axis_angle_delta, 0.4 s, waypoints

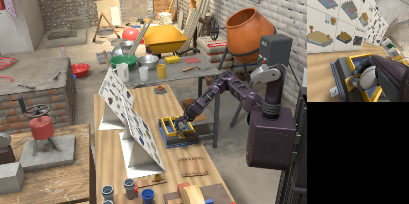R 465 -272 90, 0 1 -100, 84 -55 0, 11, tips 20 29 102, 19 49 104, 5 56 105, -9 36 47, -18 35 43. Base. Camera 226 1069 1031, 24 -84 -48, -97 -25 -6

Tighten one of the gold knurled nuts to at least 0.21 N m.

position: -0.5 -0.5 0.0; rotation: -0.03 0.03 -1.00 19.7; gripper: 0.0; thumb: -0.4 1.6 -0.6; index: -0.1 -0.6 -0.2; middle: -0.1 -1.6 -0.6; ring: 0.0 0.0 0.0; little: 0.1 -0.1 0.1
base: 0.0 0.0 0.0
